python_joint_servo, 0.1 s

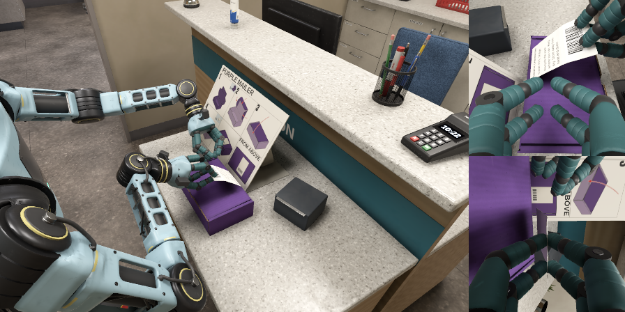R joints 32 18 -71 116 -25 -96 75, 487 -34 156, 87 -13 -47, 47 -7 88, 0, tips 18 -5 130, 19 7 130, -19 6 131, -19 -5 131. L joints 55 21 -49 59 97 -80 12, 556 43 137, -12 -76 -64, -99 16 0, 7, tips 19 12 130, 19 -12 130, -19 -12 130, -19 12 130. Torso joints 692. Base. Camera 153 -554 746, 48 59 -65, 77 -64 0
right.servo_j([0.557, 0.321, -1.235, 2.021, -0.433, -1.667, 1.306])
right.gripper.move(0.000)
right.move_thumb(0.018, -0.005, 0.130)
right.move_index(0.019, 0.007, 0.130)
right.move_middle(-0.019, 0.006, 0.131)
right.move_ring(-0.019, -0.005, 0.131)
left.servo_j([0.953, 0.373, -0.852, 1.035, 1.700, -1.396, 0.209])
left.gripper.move(0.007)
left.move_thumb(0.019, 0.012, 0.130)
left.move_index(0.019, -0.012, 0.130)
left.move_middle(-0.019, -0.012, 0.130)
left.move_ring(-0.019, 0.012, 0.130)
torso.move(0.692)
base.move(0.000, 0.000, 0.000)

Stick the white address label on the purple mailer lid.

right.servo_j([0.558, 0.281, -1.244, 1.995, -0.449, -1.694, 1.311])
right.move_thumb(0.018, 0.000, 0.128)
right.move_index(0.019, -0.004, 0.125)
right.move_middle(-0.019, -0.009, 0.124)
right.move_ring(-0.019, 0.006, 0.125)
left.servo_j([0.954, 0.372, -0.853, 1.035, 1.700, -1.396, 0.210])
left.gripper.move(0.013)
left.move_thumb(0.019, 0.015, 0.131)
left.move_index(0.019, -0.015, 0.131)
left.move_middle(-0.019, -0.015, 0.131)
left.move_ring(-0.019, 0.014, 0.131)
